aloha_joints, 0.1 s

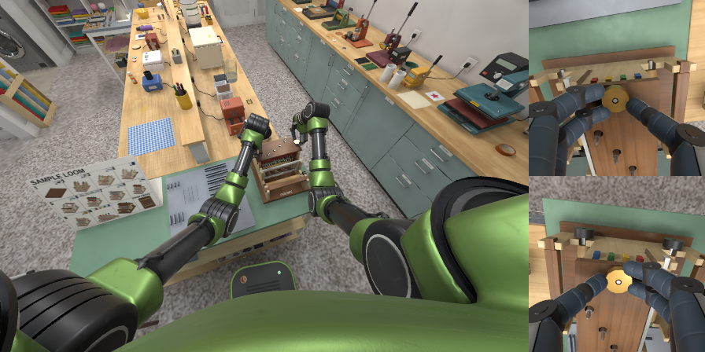R joints 9 30 84 19 -79 153, 689 -283 222, -1 0 -100, -94 -35 1, 17, tips 0 -18 144, 12 15 146, -12 17 146. L joints -30 35 75 -17 -74 -154, 657 -74 222, -1 0 -100, 100 -6 -1, 17, tips 0 18 144, 12 -21 146, -12 -13 145. Torso joints 768. Base. Camera 103 -14 899, 51 -9 -85, -17 -99 0
[-0.521, 0.618, 1.301, -0.300, -1.299, -2.690, 0.14, 0.000, 0.018, 0.144, 0.012, -0.021, 0.146, -0.012, -0.013, 0.145, 0.158, 0.521, 1.466, 0.330, -1.374, 2.666, 0.14, 0.000, -0.018, 0.144, 0.012, 0.015, 0.146, -0.012, 0.017, 0.146, 0.768, 0.000, 0.000, 0.000]

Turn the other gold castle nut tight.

[-0.539, 0.636, 1.271, -0.424, -1.346, -2.491, 0.16, 0.000, 0.020, 0.144, 0.012, -0.022, 0.146, -0.012, -0.015, 0.145, 0.146, 0.511, 1.484, 0.274, -1.345, 2.746, 0.01, 0.000, -0.006, 0.140, 0.012, 0.005, 0.142, -0.012, 0.008, 0.142, 0.769, 0.000, 0.000, 0.000]
